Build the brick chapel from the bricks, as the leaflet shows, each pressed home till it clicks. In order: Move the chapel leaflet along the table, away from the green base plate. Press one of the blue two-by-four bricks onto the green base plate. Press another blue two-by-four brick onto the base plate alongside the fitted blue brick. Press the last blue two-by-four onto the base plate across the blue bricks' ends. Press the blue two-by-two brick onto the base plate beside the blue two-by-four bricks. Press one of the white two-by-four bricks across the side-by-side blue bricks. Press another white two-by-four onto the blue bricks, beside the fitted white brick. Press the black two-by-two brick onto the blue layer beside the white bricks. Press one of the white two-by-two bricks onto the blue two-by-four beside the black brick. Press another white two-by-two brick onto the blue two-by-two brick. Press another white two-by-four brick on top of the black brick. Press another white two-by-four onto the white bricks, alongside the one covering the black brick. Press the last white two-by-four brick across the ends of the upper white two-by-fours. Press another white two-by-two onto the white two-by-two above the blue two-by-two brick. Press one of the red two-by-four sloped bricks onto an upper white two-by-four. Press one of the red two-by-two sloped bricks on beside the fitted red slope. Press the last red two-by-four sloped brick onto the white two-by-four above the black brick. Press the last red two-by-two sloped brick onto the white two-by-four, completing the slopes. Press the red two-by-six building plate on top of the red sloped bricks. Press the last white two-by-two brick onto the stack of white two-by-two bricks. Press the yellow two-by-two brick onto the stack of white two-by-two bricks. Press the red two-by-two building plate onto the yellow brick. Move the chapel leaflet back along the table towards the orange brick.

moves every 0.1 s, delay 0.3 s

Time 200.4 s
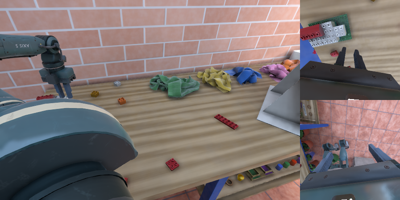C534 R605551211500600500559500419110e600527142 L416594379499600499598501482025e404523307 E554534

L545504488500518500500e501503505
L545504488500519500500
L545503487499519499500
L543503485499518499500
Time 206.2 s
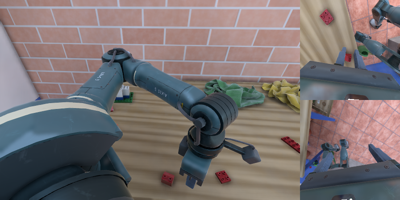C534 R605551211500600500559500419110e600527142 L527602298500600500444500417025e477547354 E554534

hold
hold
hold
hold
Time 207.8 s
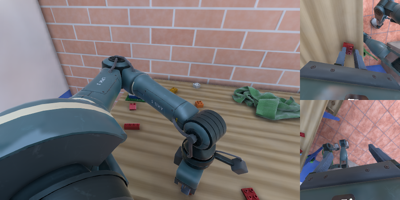C534 R605551211500600500559500419110e600527142 L525612299500600500444500417025e475552354 E554534

hold
hold
hold
hold
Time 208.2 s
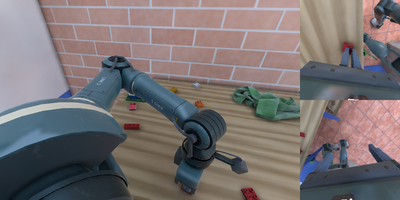C534 R605551211500600500559500419110e600527142 L525612299500600500444500417008e475552354 E554534

L497489511500498500500
L494479524500497500500
L490481537500495500500
L487487547500495500500
L485490553500495500500
L485490553501495500500
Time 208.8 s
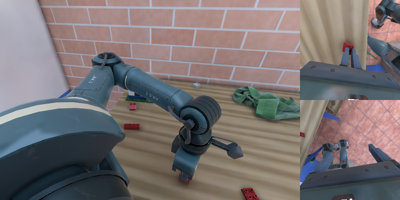C534 R605551211500600500559500419110e600527143 L523606308500600500448500415008e463549354 E554534

L485490553501494500500
L485490553500494500500
L485491552500495500500
L485491552501495500500
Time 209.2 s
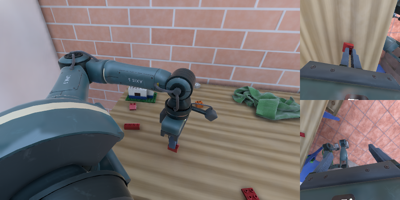C534 R605551211500600500559500419110e600527142 L517601331500600500455500411008e444548350 E554534

L485491552501495500500
L485490552501495500500
L486490552500494500500
L486491552500494501500
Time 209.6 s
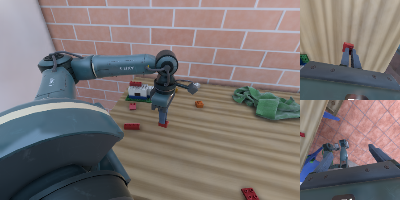C534 R605551211500600500559500419110e600527142 L510597354500600499462499408008e436548346 E554534

L486491552501495501500
L486491552501495500500
Re500500500 L486490552501494500500e512494506
L486490552501494500500
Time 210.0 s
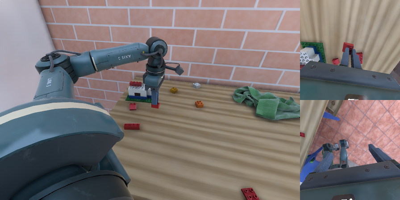C534 R605551211500600500559500419110e600527142 L505593374500600499469499405008e436548346 E554534

L486490552501495500500
L487492552501495500500
L488492550501495500500
L489495544501496501500
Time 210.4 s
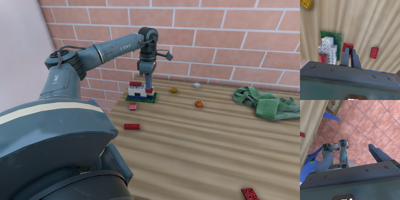C534 R605551211500600500559500419110e600527143 L498589397500600499477499403008e441546348 E554534

L493502530501497501500
L497508516501498501500
L499507507
hold
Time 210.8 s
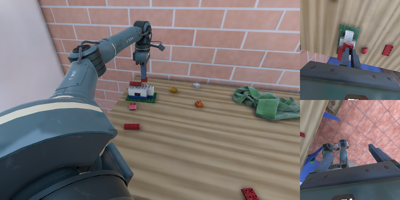C534 R605551211500600500559500419110e600527142 L493587418501600498484499401008e458544353 E554534

hold
hold
hold
hold
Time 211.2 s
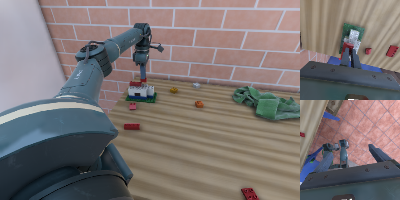C534 R605551211500600500559500419110e600527143 L492588420500600499485499401008e460544353 E554534

L501500500
hold
L501500499
hold
L500500500
hold
L502501501
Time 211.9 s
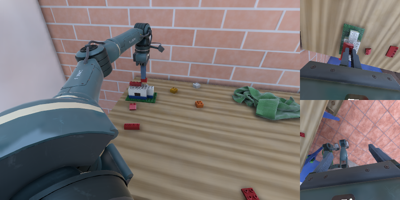C534 R605551211500600500559500419110e600527143 L493588420500600499485499401008e460544353 E554534

L503502501501501500500
L503505501
L501509501501501500500
L500511501
L499510500
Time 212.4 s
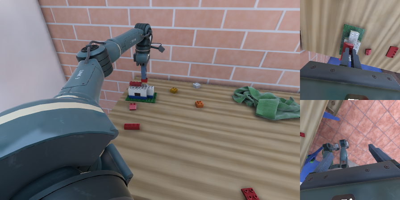C534 R605551211500600500559500419110e600527142 L493589420500600500484500401008e460544353 E554534

L499507500
L499505500
L500504500
L500503500
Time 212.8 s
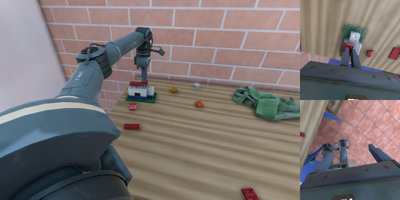C534 R605551211500600500559500419110e600527142 L494593420500600501483501401008e459546353 E554534

L500504500
L500507500
L500510500499500500500
L500514500
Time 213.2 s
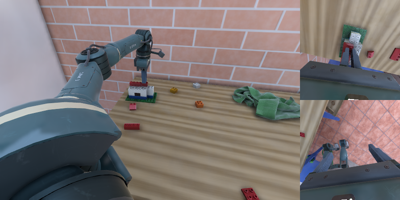C534 R605551211500600500559500419110e600527142 L494595420500600501484500401008e459546353 E554534

L500514500
L499515500498500501500
L500511500
L500505500499500501500
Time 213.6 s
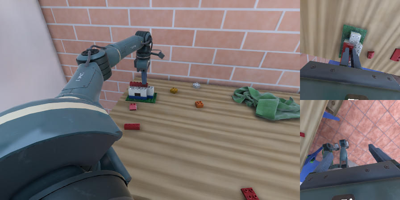C534 R605551211500600500559500419110e600527143 L494596421500600501484501401008e459547354 E554534

L500501500
L500501500500500500500
hold
hold
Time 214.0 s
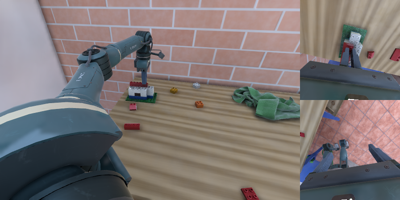C534 R605551211500600500559500419110e600527143 L494596420500600500484500401008e460547354 E554534

L500501500500500500510
L500501500500500500509
hold
hold
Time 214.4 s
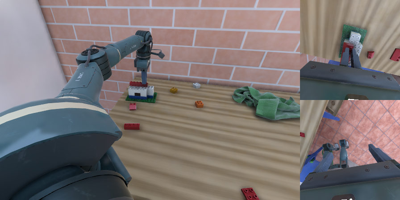C534 R605551211500600500559500419110e600527143 L494596420500600500484500401011e459547353 E554534

L499498499500501500500
L499490496500506500500
L498482490500511500540
L497486481500515500540
L495494474500517500540
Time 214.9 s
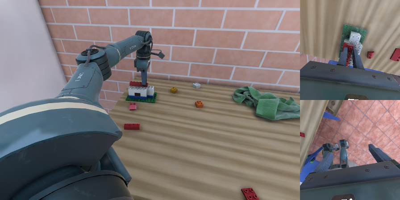C534 R605551211500600500559500419110e600527142 L493595420500600500482500402017e458546353 E554534

L494501471500518500540
L494504471500518500540
L494506471499518500532
L494507471499518500500
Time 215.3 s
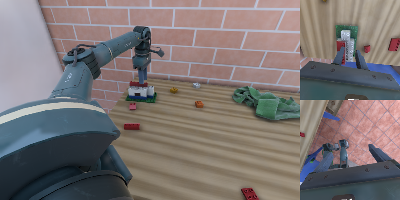C534 R605551211500600500559500419110e600527142 L492591411500600501460501408043e445547350 E554534

L494507471499518500500
L495507471499518500500
L495507471500518499500
L494507472500518499500
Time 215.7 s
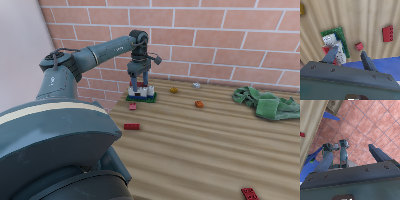C534 R605551211500600500559500419110e600527142 L489593400500600501439501421075e437548346 E554534

L494507472499518500500
L495507471499518500500
L494507471500517500500
L494507471500517500500e484503488
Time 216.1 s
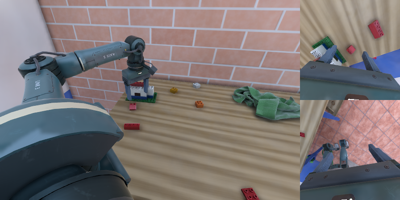C534 R605551211500600500559500419110e600527143 L486596385500600501418501443080e425548340 E554534

L494507472500518500500e486504487
Re501501501 L494508472500518500500e486503487
L494510473499518500500
L495514475499517500500
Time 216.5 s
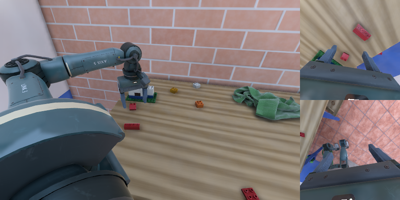C534 R605550211500600500559500419110e600527143 L484599372500600501406501467080e418548334 E554534

L497517483500514501500
L498516491500511500500
L499510496
hold
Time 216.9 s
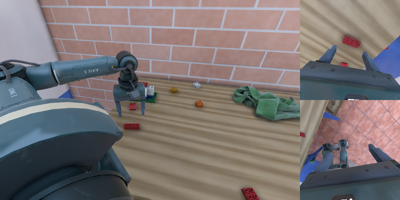C534 R605551211500600500559500419110e600527143 L481605361500600500400500493080e413549329 E554534

hold
hold
L501508501500501501500
L502516501
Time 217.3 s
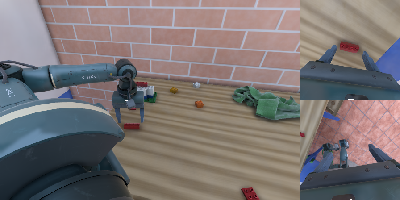C534 R605551211500600500559500419110e600527143 L481608360501600500400501500080e413549328 E554534

L502518500500501500500
L501514500
L500508500
hold
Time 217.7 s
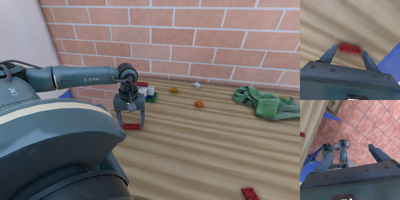C534 R605551211500600500559500419110e600527143 L482613360500600500400500502080e414548329 E554534

hold
L500499500500500500460
L500499500500500500460
L500500500500500500460
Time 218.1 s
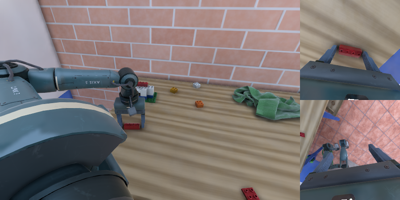C534 R605551211500600500559500419110e600527143 L482615360500600500400500502080e414548330 E554534

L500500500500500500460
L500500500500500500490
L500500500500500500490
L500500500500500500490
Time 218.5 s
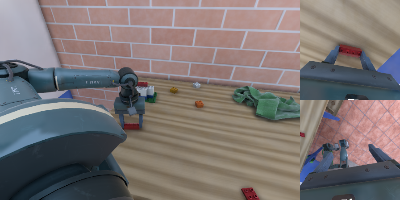C534 R605551211500600500559500419110e600527143 L482615360500600500400500502062e414548330 E554534

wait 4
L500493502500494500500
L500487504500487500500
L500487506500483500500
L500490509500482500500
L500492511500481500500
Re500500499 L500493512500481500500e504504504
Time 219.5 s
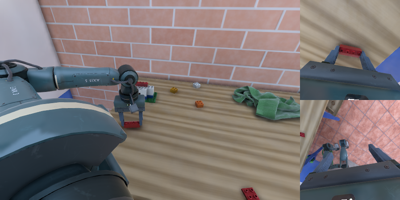C534 R605551211500600500559500419110e600527143 L482612361500600500400500492062e414548330 E554534

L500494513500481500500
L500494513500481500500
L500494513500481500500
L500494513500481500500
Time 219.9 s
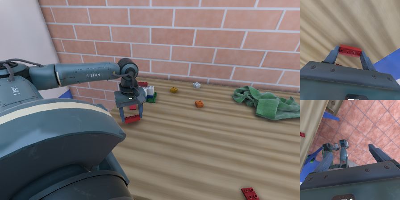C534 R605551211500600500559500419110e600527143 L482609365500600500406500465063e415549331 E554534

L499495513500481500500
L499495513500481500500
L500495513500481500500
L500495513500481500500
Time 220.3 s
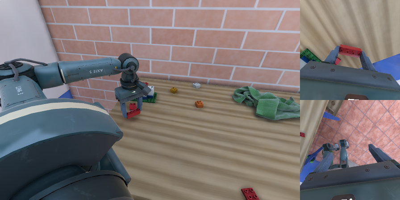C534 R605551211500600500559500419110e600527143 L482606372500600500423500436062e417549333 E554534

L500495513500481500500
L500495513500481500500
L500495513500481500500
L500495513500481500500
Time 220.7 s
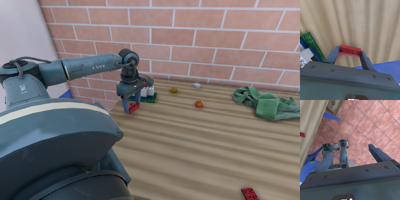C534 R605551211500600500559500419110e600527143 L482604377500600500445500417062e420549335 E554534

L500494513501481500500
L499494513501481500500
L499495513500481500500
L500495513500481500500
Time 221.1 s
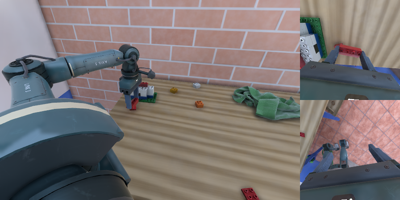C534 R605551211500600500559500419110e600527143 L482601383500600500471500404062e422548337 E554534

L500495513500481500500
L500495513500481500500
L500495513500481500500
L500494514500481500500
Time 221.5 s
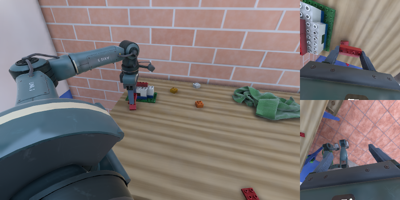C534 R605551211500600500559500419110e600527143 L481599389500600500500500400062e425548340 E554534

L500494513500481500500
L500495513500481500500
L499495513500481500500
L499495513500481500500
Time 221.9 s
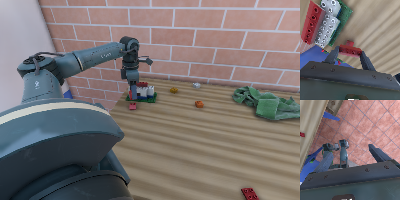C534 R605551211500600500559500419110e600527143 L482597395501600500529500404062e429548342 E554534

L500495513501481500500
L500495514501482500500
L500495514500481500500
L500495513500481500500
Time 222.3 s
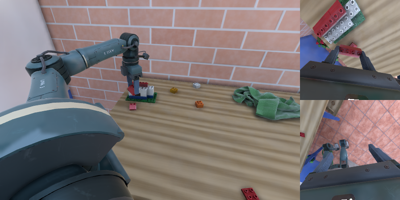C534 R605551211500600500559500419110e600527143 L481595400501600500553499415062e432548344 E554534

L500494513500481500500
Re500500500 L500494513500481500500e511495505
L500495513500481501500
L499495513501481500500
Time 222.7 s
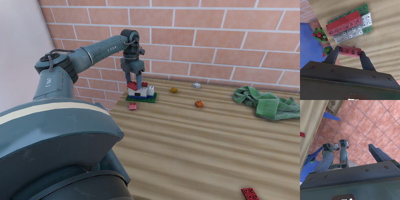C534 R605551211500600500559500419110e600527143 L481592406501600500575500434062e436548346 E554534

L499497513501481500500
L499499513500481500500
L501504511500484500500
L500508507500487500500
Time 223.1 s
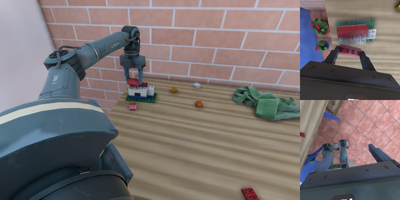C534 R605551211500600500559500419110e600527143 L481590412500600501591500458062e441546348 E554534

L499506503500492500500
L500502501
hold
hold
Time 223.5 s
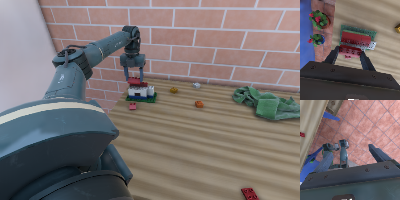C534 R605551211500600500559500419110e600527143 L481592416500600501599500483062e446546350 E554534

L500502500
L500504499
L500508499
L500511500
